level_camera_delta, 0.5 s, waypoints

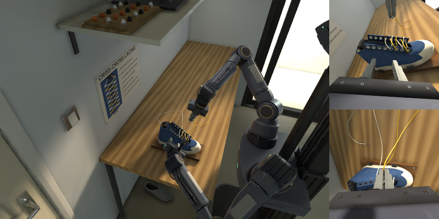R 162 870 933, -30 95 9, 92 31 -25, 3. L 57 911 783, 4 41 91, 77 56 -29, 42. Base. Camera 1047, 0 65 76, 100 0 0

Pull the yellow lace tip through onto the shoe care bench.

R445500456500510506501 L500500500 B500500500
